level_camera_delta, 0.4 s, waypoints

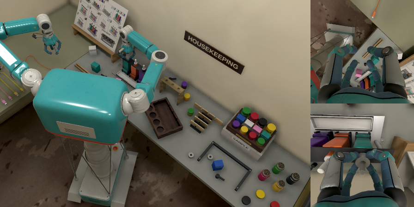R -124 1398 1309, 0 100 0, -9 0 100, 25, tips 0 -18 122, 20 0 122, 0 20 122, -19 0 122. L -560 1275 1230, 1 100 -1, -67 1 75, 35, tips 0 24 123, 24 0 123, 0 -24 123, -24 0 123. Base. Camera 1545, 3 83 56, 100 -4 0

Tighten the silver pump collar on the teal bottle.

R501499499500602500485t500520488i470500481m500469480r531500479 L500500499500500500499t500500500i500500500m500500500r500500500 B500500500
